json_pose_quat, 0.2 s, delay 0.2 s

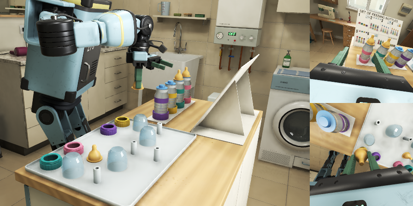R 357 -314 168, -1 -1 -100, 25 -97 1, 35. L 437 117 161, 89 -42 -18, -43 -90 -1, 74. Base. Camera 509 -1300 416, -8 95 -31, 99 10 5
{"right": {"position": [0.357, -0.314, 0.168], "rotation": [0.005, 0.992, 0.127, -0.006], "gripper": 0.035}, "left": {"position": [0.437, 0.117, 0.161], "rotation": [0.138, 0.749, -0.171, 0.625], "gripper": 0.074}, "base": [0.000, 0.000, 0.000]}

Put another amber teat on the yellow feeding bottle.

{"right": {"position": [0.413, -0.230, 0.185], "rotation": [0.004, 0.992, 0.127, -0.004], "gripper": 0.025}}
